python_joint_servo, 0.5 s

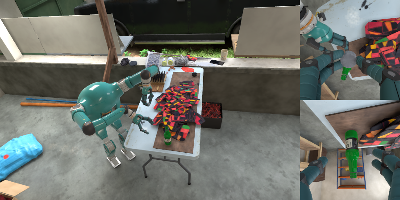R joints 135 40 -85 108 51 -69 -6, 575 118 154, 70 35 -62, -45 89 0, 85, tips 0 -52 146, 12 50 147, -12 50 147. L joints 148 79 -74 97 -63 102 157, 496 199 307, 14 -16 -98, -16 97 -18, 20, tips 0 18 144, 12 -19 146, -12 -19 146. Torso joints 289. Base. Camera 1415 -437 1312, -61 44 -66, 65 75 -11
right.servo_j([2.351, 0.697, -1.475, 1.888, 0.891, -1.201, -0.110])
right.gripper.move(0.085)
right.move_thumb(0.000, -0.052, 0.146)
right.move_index(0.012, 0.050, 0.147)
right.move_middle(-0.012, 0.050, 0.147)
left.servo_j([2.578, 1.382, -1.293, 1.694, -1.091, 1.775, 2.740])
left.gripper.move(0.020)
left.move_thumb(0.000, 0.018, 0.144)
left.move_index(0.012, -0.019, 0.146)
left.move_middle(-0.012, -0.019, 0.146)
torso.move(0.289)
base.move(0.000, 0.000, 0.000)

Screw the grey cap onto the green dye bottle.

right.servo_j([2.350, 0.702, -1.476, 1.889, 0.889, -1.193, -0.119])
right.gripper.move(0.086)
right.move_index(0.012, 0.051, 0.147)
right.move_middle(-0.012, 0.051, 0.147)
left.servo_j([2.578, 1.379, -1.294, 1.691, -1.092, 1.777, 2.739])
left.gripper.move(0.005)
left.move_thumb(0.000, -0.008, 0.130)
left.move_index(0.012, 0.004, 0.137)
left.move_middle(-0.012, 0.005, 0.136)
base.move(0.000, 0.000, 0.004)
